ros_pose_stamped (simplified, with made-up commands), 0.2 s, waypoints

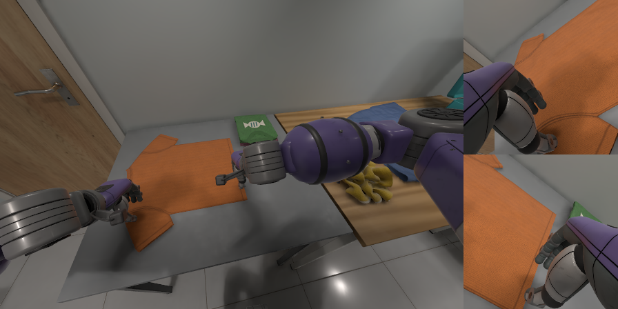R 444 -94 873, 0 0 -100, 100 0 0, 38, tips 15 19 124, 21 72 125, 4 72 125, -12 72 122. L 406 209 874, 0 0 -100, -100 0 0, 40, tips 15 -18 125, 21 -72 125, 4 -72 126, -12 -73 122. Base. Head -11 47. Camera 174 -16 1283, 67 -14 -73, -20 -98 0
right_pose: {position: {x: 0.4445, y: -0.0940, z: 0.8727}, orientation: {x: -0.707, y: -0.707, z: -0.001, w: 0.000}}
right_gripper: {position: 0.0376}
right_thumb: {thumb_x: 0.0154, thumb_y: 0.0193, thumb_z: 0.1244}
right_index: {index_x: 0.0205, index_y: 0.0717, index_z: 0.1254}
right_middle: {middle_x: 0.0043, middle_y: 0.0720, middle_z: 0.1253}
right_ring: {ring_x: -0.0122, ring_y: 0.0720, ring_z: 0.1216}
left_pose: {position: {x: 0.4065, y: 0.2085, z: 0.8740}, orientation: {x: 0.707, y: -0.707, z: 0.001, w: 0.000}}
left_gripper: {position: 0.0397}
left_thumb: {thumb_x: 0.0155, thumb_y: -0.0178, thumb_z: 0.1246}
left_index: {index_x: 0.0207, index_y: -0.0724, index_z: 0.1254}
left_middle: {middle_x: 0.0043, middle_y: -0.0724, middle_z: 0.1256}
left_ring: {ring_x: -0.0121, ring_y: -0.0734, ring_z: 0.1215}
base: {forward: 0.0000, left: 0.0000, turn_left: 0.000}
head: {pan: -0.200, tilt: 0.821}

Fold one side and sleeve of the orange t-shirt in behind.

right_pose: {position: {x: 0.4408, y: -0.0949, z: 0.8569}, orientation: {x: -0.707, y: -0.707, z: -0.001, w: 0.000}}
right_gripper: {position: 0.0317}
right_thumb: {thumb_x: 0.0154, thumb_y: 0.0226, thumb_z: 0.1244}
right_index: {index_x: 0.0205, index_y: 0.0698, index_z: 0.1254}
right_middle: {middle_x: 0.0043, middle_y: 0.0701, middle_z: 0.1253}
right_ring: {ring_x: -0.0122, ring_y: 0.0696, ring_z: 0.1216}
left_pose: {position: {x: 0.3973, y: 0.2092, z: 0.8572}, orientation: {x: 0.707, y: -0.707, z: 0.001, w: 0.000}}
left_gripper: {position: 0.0338}
left_thumb: {thumb_x: 0.0154, thumb_y: -0.0212, thumb_z: 0.1246}
left_index: {index_x: 0.0207, index_y: -0.0700, index_z: 0.1254}
left_middle: {middle_x: 0.0043, middle_y: -0.0711, middle_z: 0.1256}
left_ring: {ring_x: -0.0121, ring_y: -0.0710, ring_z: 0.1216}
head: {pan: -0.197, tilt: 0.821}
